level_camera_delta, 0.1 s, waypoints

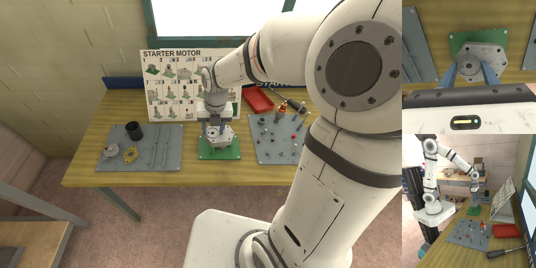R 43 503 407, 0 100 0, 100 0 1, 51. Camera 606, 0 79 62, 100 0 0

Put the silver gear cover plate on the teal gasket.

R500501500499500500510
